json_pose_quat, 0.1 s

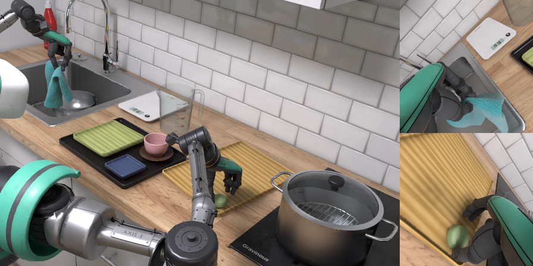R 493 -420 33, -6 -17 -98, 96 -29 0, 59, tips 15 10 125, 24 84 125, 6 84 125, -10 40 66, -21 39 60. L 660 247 183, -1 0 -100, -93 38 1, 2, tips 9 -34 124, 24 -49 125, 5 -54 125, -10 -43 56, -22 -42 51. Base. Camera -484 -757 779, 81 34 -48, 43 -90 8
{"right": {"position": [0.493, -0.420, 0.033], "rotation": [0.052, 0.801, 0.592, -0.073], "gripper": 0.059, "thumb": [0.015, 0.010, 0.125], "index": [0.024, 0.084, 0.125], "middle": [0.006, 0.084, 0.125], "ring": [-0.010, 0.040, 0.066], "little": [-0.021, 0.039, 0.060]}, "left": {"position": [0.660, 0.247, 0.183], "rotation": [0.001, 0.558, -0.830, -0.002], "gripper": 0.002, "thumb": [0.009, -0.034, 0.124], "index": [0.024, -0.049, 0.125], "middle": [0.005, -0.054, 0.125], "ring": [-0.010, -0.043, 0.056], "little": [-0.022, -0.042, 0.051]}, "base": [0.000, 0.000, 0.000]}

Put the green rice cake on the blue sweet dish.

{"right": {"position": [0.499, -0.423, 0.025], "rotation": [0.053, 0.801, 0.591, -0.073]}, "left": {"gripper": 0.000, "thumb": [0.017, -0.058, 0.116], "index": [0.020, -0.040, 0.121], "middle": [0.005, -0.042, 0.119], "ring": [-0.010, -0.043, 0.055], "little": [-0.021, -0.041, 0.051]}}
